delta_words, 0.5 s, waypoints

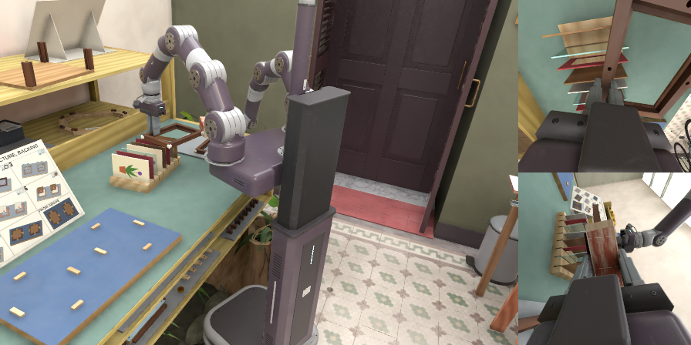R -175 605 1558, -75 -7 -66, 9 -100 1, 50. L -383 599 1464, 1 100 -1, 83 -1 -55, 15. Base. Camera 786, 3 46 89, 100 -6 0

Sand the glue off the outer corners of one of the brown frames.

R right 8 down 1 near 66 tipaway 1 cw 1 tipright 4 close 9 L away 1 tipaway 0 close 15
